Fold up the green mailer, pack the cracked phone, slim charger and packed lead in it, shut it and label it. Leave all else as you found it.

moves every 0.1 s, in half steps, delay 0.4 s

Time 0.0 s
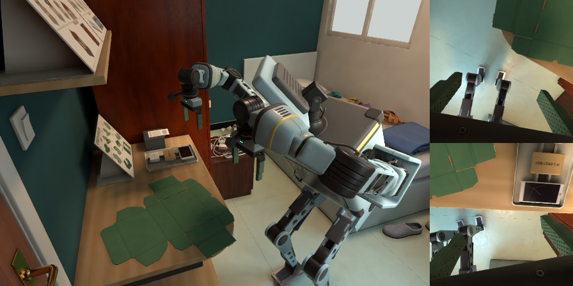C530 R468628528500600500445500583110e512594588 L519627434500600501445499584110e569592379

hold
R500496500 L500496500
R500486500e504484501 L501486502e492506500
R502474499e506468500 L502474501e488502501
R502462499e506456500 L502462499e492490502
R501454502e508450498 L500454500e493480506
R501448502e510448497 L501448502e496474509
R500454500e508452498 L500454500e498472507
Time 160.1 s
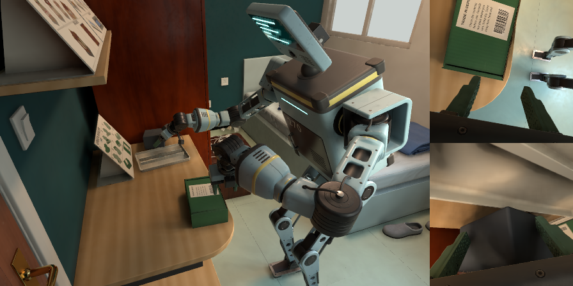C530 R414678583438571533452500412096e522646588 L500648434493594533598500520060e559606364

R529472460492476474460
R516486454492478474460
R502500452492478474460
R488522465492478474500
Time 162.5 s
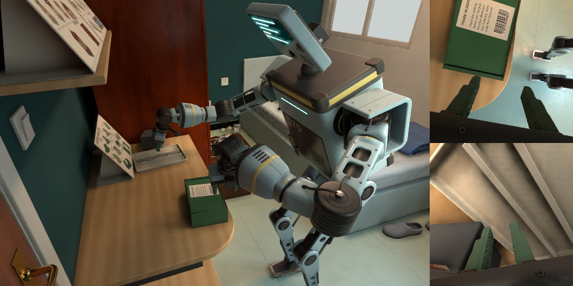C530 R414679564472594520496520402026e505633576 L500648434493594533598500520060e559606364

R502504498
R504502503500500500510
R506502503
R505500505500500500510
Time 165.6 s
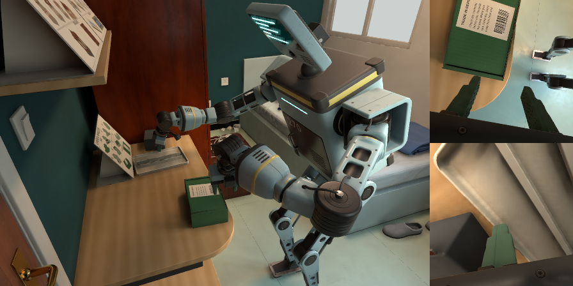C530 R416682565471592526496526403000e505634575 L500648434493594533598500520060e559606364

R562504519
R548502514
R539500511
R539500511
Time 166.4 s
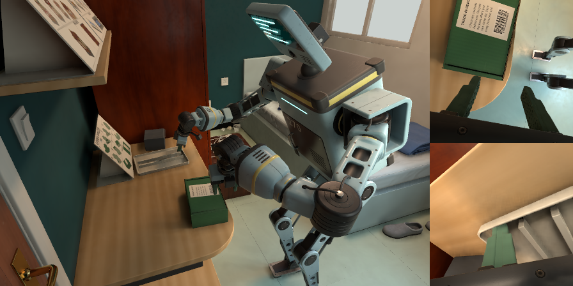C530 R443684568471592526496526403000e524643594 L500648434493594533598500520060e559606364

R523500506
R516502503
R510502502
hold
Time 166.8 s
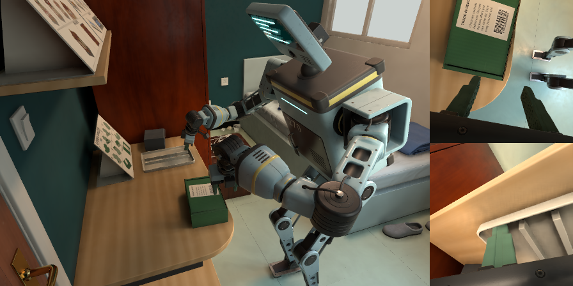C530 R453684571471592526496526404000e532643601 L500648434493594533598500520060e559606364

R502500502500502500500
hold
R500500500
hold
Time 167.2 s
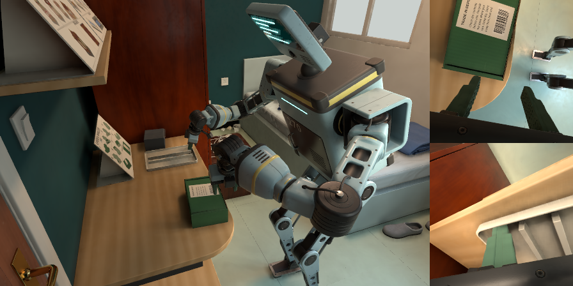C530 R456684571471592526496526403000e534643602 L500648434493594533598500520060e559606364

R498486500
R496462499
R504436499500500500540
R518418499500500500540e487454530
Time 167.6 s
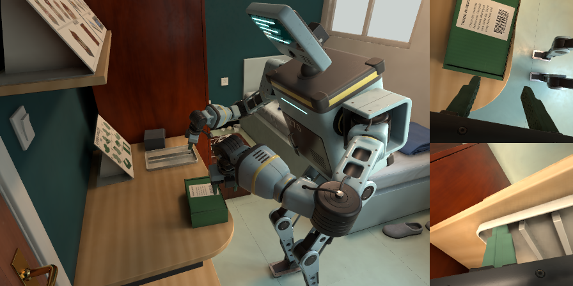C530 R456684571471592526495526404000e534643603 L500648434493594533598500520060e559606364

R541418499500500500540e491426553
R563428501500500500540e505412564
R579444502498500498534e519410564
R587450503e526406559
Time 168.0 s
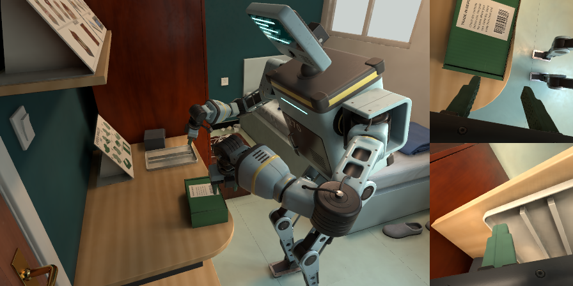C530 R457674571471592526496526403004e532640604 L500648434493594533598500520060e559606364

R571464502
R535484500500500498500
hold
hold
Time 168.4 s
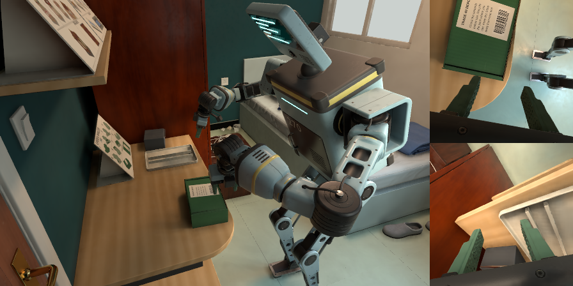C530 R471659572471592526496526403060e533623616 L500648434493594533598500520060e559606364

hold
hold
hold
hold
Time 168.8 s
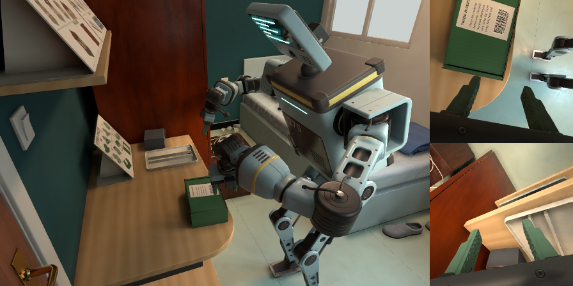C530 R478656572472592526496526404060e535614622 L500648434493594533598500520060e559606364

hold
hold
hold
hold
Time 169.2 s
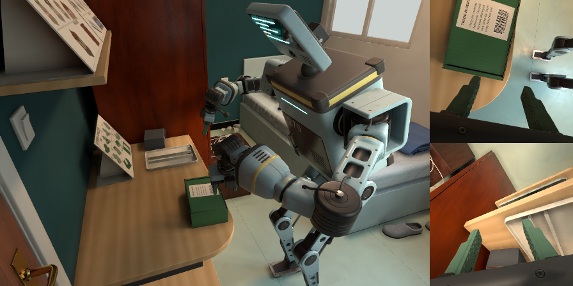C530 R478656572472592526496526404060e535614622 L500648434493594533598500520060e559606364

hold
hold
hold
hold
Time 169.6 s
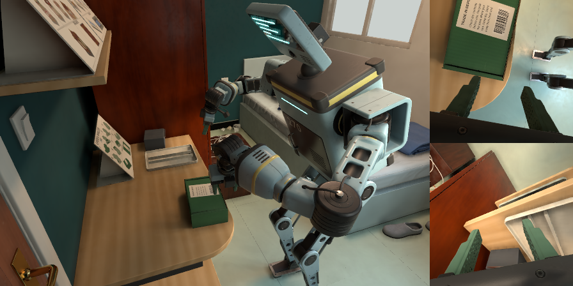C530 R478656572472592526496526404060e535614622 L500648434493594533598500520060e559606364

done
